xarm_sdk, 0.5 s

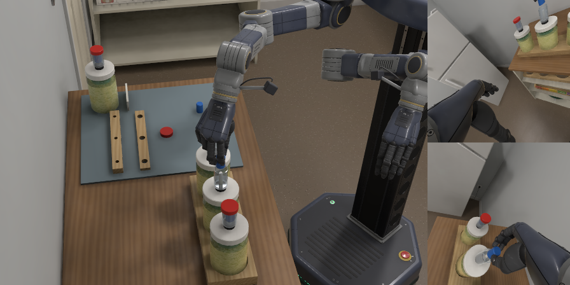R 709 5 1140, 0 0 -100, 89 45 0, 14, tips 16 32 124, 25 60 126, 7 61 125, -10 43 56, -22 42 51. L 355 238 1083, 0 0 -100, -94 -34 0, 96, tips 15 12 123, 21 -106 124, 4 -106 125, -13 -107 122, -28 -104 102. Base. Camera 1417 803 2158, -48 -56 -67, -76 65 0
right.set_servo_cartesian([709.4, 4.6, 1140.4, 180.0, 0.1, 116.5])
right.set_gripper_position(122)
right.move_thumb(15.5, 31.7, 124.3)
right.move_index(24.7, 60.1, 125.8)
right.move_middle(6.5, 60.9, 124.9)
right.move_ring(-10.1, 43.2, 56.0)
right.move_little(-21.7, 41.7, 51.3)
left.set_servo_cartesian([355.4, 238.0, 1083.4, 179.7, 0.1, -70.1])
left.set_gripper_position(850)
left.move_thumb(15.1, 12.0, 123.1)
left.move_index(21.1, -105.7, 124.2)
left.move_middle(4.0, -106.2, 125.3)
left.move_ring(-12.5, -106.9, 121.5)
left.move_little(-28.1, -104.4, 102.2)
base.move(0.0, 0.0, 0.0)

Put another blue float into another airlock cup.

right.set_servo_cartesian([706.7, 3.1, 1131.1, 177.7, -2.0, 116.5])
right.set_gripper_position(0)
right.move_thumb(16.5, 39.1, 122.9)
right.move_index(22.6, 54.6, 124.3)
right.move_middle(6.4, 57.7, 123.6)
right.move_ring(-10.1, 42.7, 57.0)
right.move_little(-21.7, 41.2, 52.3)
left.set_servo_cartesian([355.4, 238.1, 1083.4, 179.8, 0.1, -70.1])
base.move(0.1, 0.1, 0.0)
